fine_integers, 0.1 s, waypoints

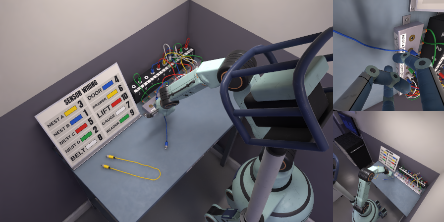R 514 68 95, 35 -22 -91, 71 -58 41, 26, tips 0 28 102, 15 9 146, -15 9 146. Base. Camera -89 673 1240, 41 -43 -80, -72 -70 0
51401,6806,9498,24897,11993,3247,2605,0,2791,10211,1530,880,14627,-1526,861,14619,0,0,0

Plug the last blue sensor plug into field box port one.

49165,8246,9186,28234,12738,1317,2500,0,2796,10204,1526,877,14631,-1518,856,14623,-36,20,-1
